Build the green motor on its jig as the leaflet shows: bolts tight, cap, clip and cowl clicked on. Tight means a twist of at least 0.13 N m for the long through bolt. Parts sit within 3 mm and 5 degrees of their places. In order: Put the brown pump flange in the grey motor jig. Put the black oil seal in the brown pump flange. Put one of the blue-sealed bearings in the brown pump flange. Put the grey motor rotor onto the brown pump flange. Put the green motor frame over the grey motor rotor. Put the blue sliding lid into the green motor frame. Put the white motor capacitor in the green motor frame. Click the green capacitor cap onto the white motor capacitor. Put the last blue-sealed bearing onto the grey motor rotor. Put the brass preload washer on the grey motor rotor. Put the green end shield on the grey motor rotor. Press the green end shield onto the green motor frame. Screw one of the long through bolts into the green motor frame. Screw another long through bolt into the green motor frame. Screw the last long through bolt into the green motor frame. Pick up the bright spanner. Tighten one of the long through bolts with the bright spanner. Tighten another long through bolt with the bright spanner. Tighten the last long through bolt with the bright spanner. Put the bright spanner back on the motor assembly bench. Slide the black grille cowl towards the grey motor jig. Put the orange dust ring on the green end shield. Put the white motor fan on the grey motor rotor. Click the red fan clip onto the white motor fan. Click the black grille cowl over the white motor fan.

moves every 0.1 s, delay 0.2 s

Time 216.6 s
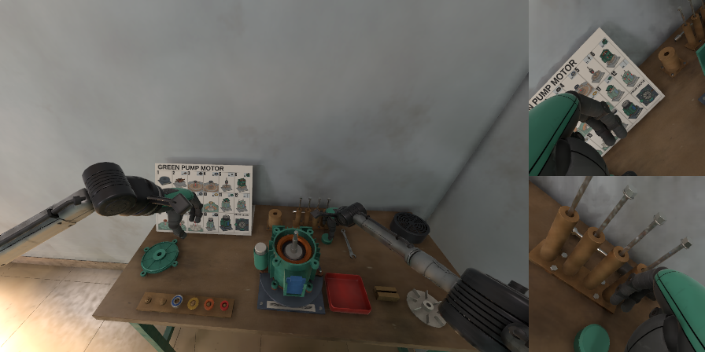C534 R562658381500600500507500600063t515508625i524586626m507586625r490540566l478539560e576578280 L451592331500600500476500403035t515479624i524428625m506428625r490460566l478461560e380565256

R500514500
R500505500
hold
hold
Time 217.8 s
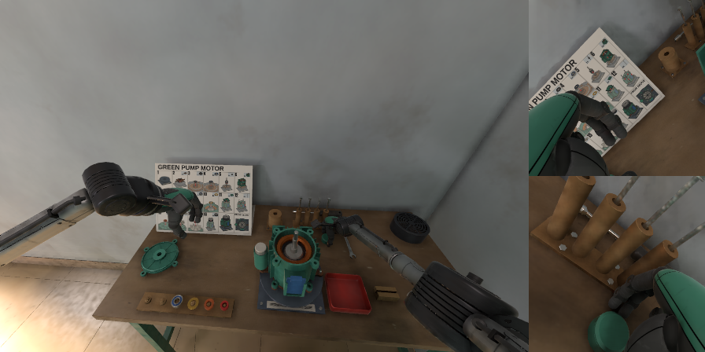C534 R563667381500600500507500600049t515514625i524580626m506576626r490540566l478539560e568578282 L451592331500600500476500403035t515479624i524428625m506428625r490460566l478461560e380565256

Rt500504500i500493500m500494500
Rt500500499i500493500m500499500
Ri500493499m500500499
Rt500510499i499495499m500495498
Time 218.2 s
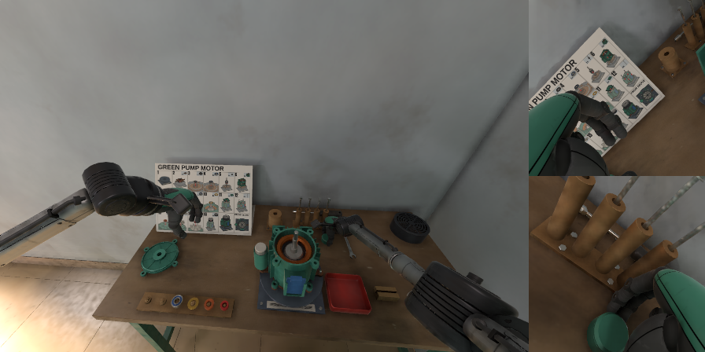C534 R563667381500600500507500600040t515516625i524572626m506571626r490540566l478539560e568578282 L451592331500600500476500403035t515479624i524428625m506428625r490460566l478461560e380565256

Rt502529494i498489497m499487496r500500498l501501498
Rt504536490i498485495m499484494r500500497
Ri498484495m499484494r500500497l501501497
Rt504535489i498482494m500482493r500500497
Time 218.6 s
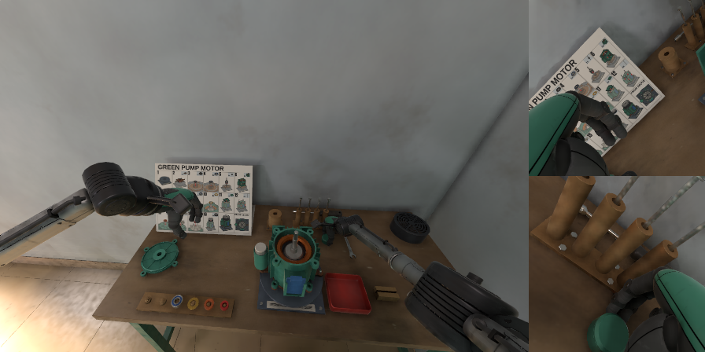C534 R563667381500600500507500600036t515518624i524570626m506569625r490540564l479540558e568578282 L451592331500600500476500403035t515479624i524428625m506428625r490460566l478461560e380565256

Rt504536489i498481494r500500497l500500498
Rt504536488m500481493r500500497l500500498
Rt504538487i497481494r500500497l500500498
Rr500501497l500501498
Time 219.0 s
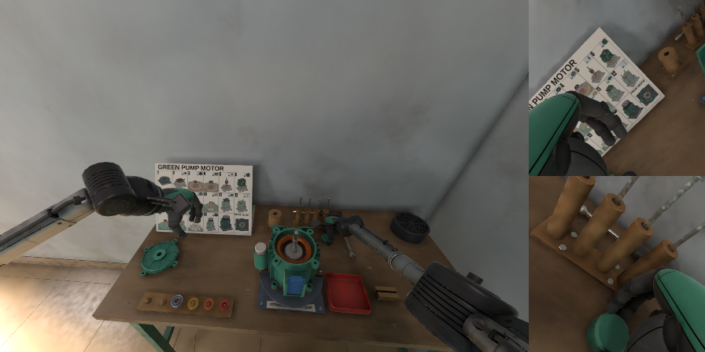C534 R563667381500600500507500600036t515518624i525569625m507569625r490540561l479540555e568578282 L451592331500600500476500403035t515479624i524428625m506428625r490460566l478461560e380565256

Rt504539486i496480494m498480492r500501497l500501498
Rt505540486l500501498
Ri497479493m499479491r500501498l500501498
Rt505541485
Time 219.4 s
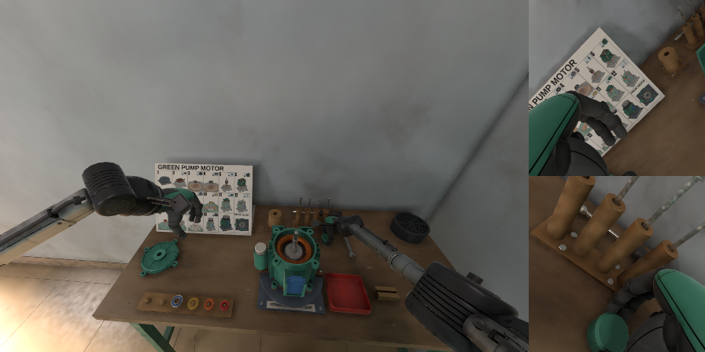C534 R563667381500600500507500600036t515519624i524570626m505569625r490541557l478541552e568578282 L451592331500600500476500403035t515479624i524428625m506428625r490460566l478461560e380565256

Rt504542484i497478493r500501499
R500494500t504543483i497477492m499478490r500502499 L496500499
R500483500t505544483 L488500498
R501468499t505544482m499477490e535495491 L480500497e486475484
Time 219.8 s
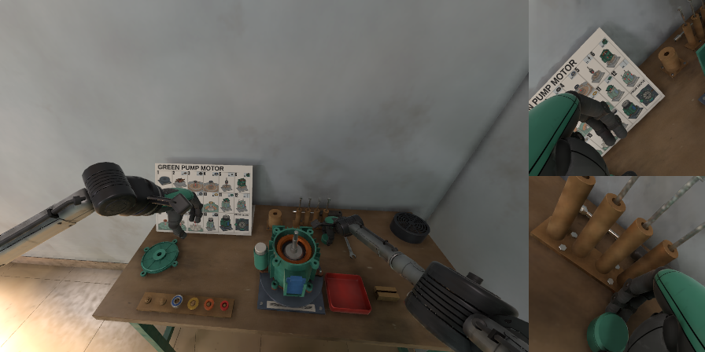C534 R563666381500600500507500600036t515519624i524569625m507569625r490542556l478542551e569578282 L450592331500600500476500403035t515479624i524428625m506428625r490460566l478461560e380565256

R501455499t505545482e540490491 L476500496e484470479
R500447499 L477500496e489478479
R499443499 L480500497
R500441499 L485499498
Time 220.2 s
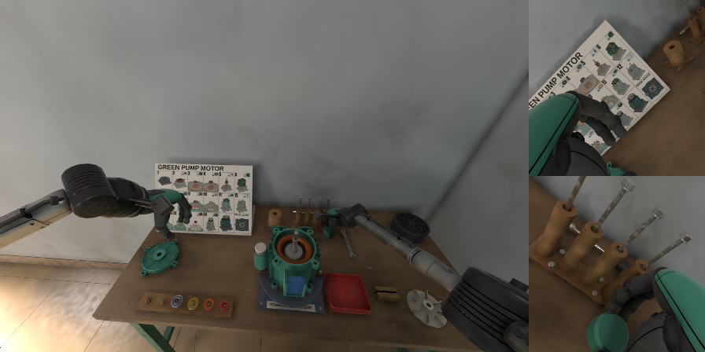C534 R563653381500600501507499600035t515519624i526569625m507569625r490543556l478542551e580577279 L443592330500600500475500403035t515479624i524428625m506428625r490460566l478461560e375557250

R500441499499499500500 L492500499
R500441500
R500441500
R500441500
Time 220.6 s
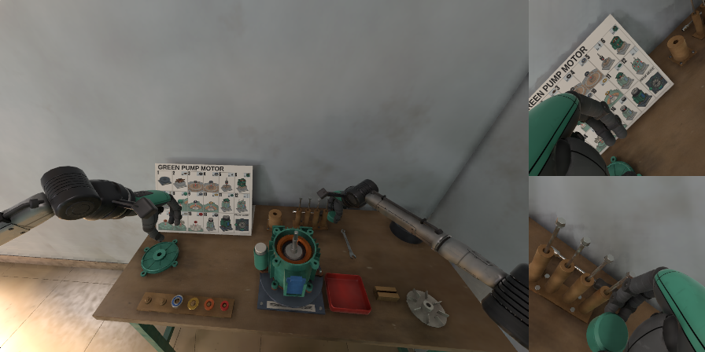C534 R563627381500600501507499600035t515519624i526569625m508569625r490543556l478542551e592569277 L438592330500600500475500403035t515479624i524428625m506428625r490460566l478461560e375558244

R498440499e510478505
R493443496t507545482i495477492e508479505
R484448490e506482504
R473458484
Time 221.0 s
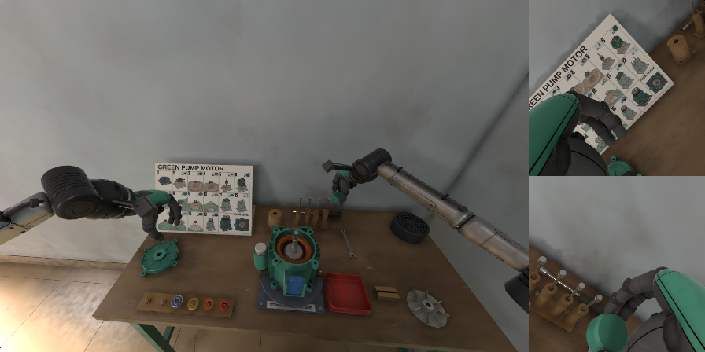C534 R562604380500600501507499600035t515519624i525569625m507569625r490543556l478542551e596561278 L438592329500600500475500403035t515479624i524428625m506428625r490460566l478461560e375558244

R462473477
R453488472
R450497470
R450500471
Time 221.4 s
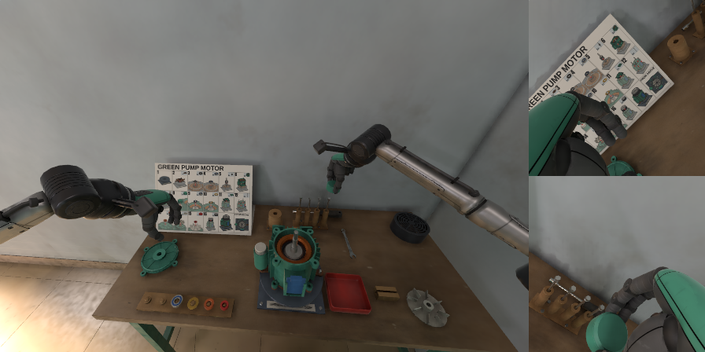C534 R551592373500600501507499600036t517519625i524569625m507569625r490543556l478542551e597558279 L438592329500600500475500403035t515479624i524428625m506428625r490460566l478461560e374558244

R450500471
R449500471
R450500470e481504510
R450500470500500499500e478503511
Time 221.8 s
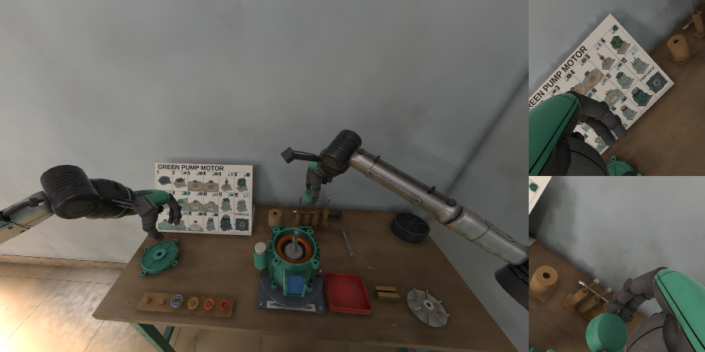C534 R528592360500600500507500600036t517519625i524569625m507569625r490543556l478542551e591562282 L438592329500600500475500403035t515479624i524428625m506428625r490460566l478461560e375558244

R450500471t503545482e475503512
R450503471e472506512
R452507472e470508510
R459519476e474511505
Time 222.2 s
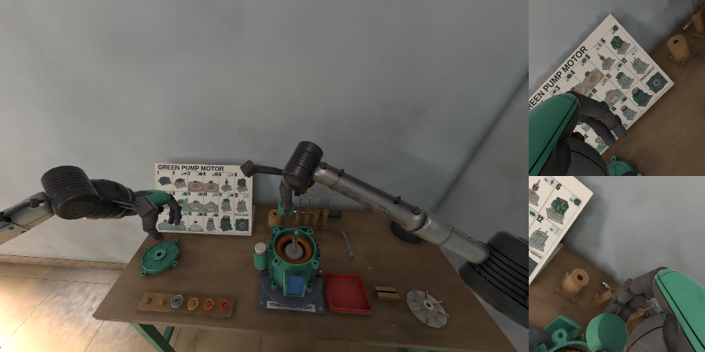C534 R508592348500600501507499600036t516519625i524569625m507569625r490543556l478542551e582564286 L438592330500600500475500403035t515479624i524428625m506428625r490460566l478461560e375558244

R471534483e482515499
R484544491e491518494
R494543496e497517492
R500536500e501513492
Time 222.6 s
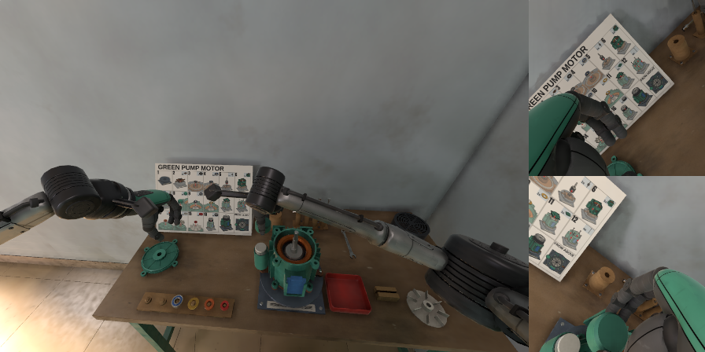C534 R495604340501600500506500600036t516519625i524569625m507569625r490543556l478542551e574569287 L438592330500600500475500403035t515479624i524428625m506428625r490460566l478461560e375558244

R501529500e502510493
R501520500
R500509500
hold
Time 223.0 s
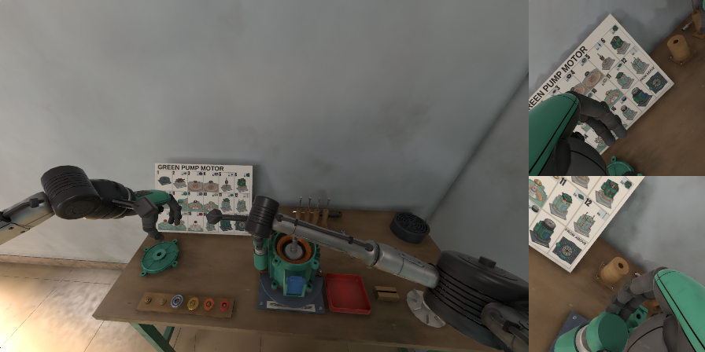C534 R495616340500600500506500600036t516519625i524569625m507569625r490543556l478542551e573573284 L438592330500600500475500403035t515479624i524428625m506428625r490460566l478461560e374558244

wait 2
R500502500
R500504500
R500506500
R501506501
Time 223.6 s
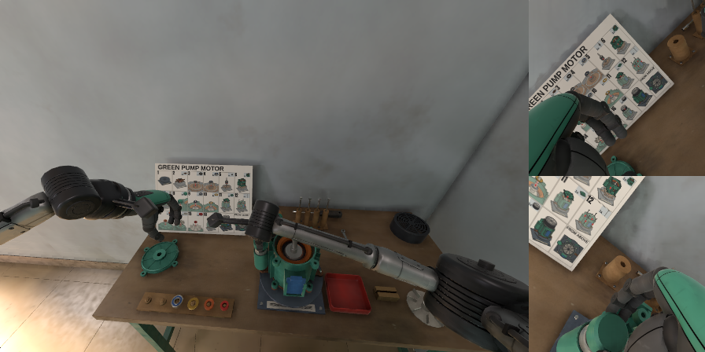C534 R495618340500600500506500600036t516519625i524569625m507569625r490543556l478542551e573574284 L438592330500600500475500403035t515479624i524428625m506428625r490460566l478461560e375558244

R501506501
R501506501
R500506500
R500506500500500501500
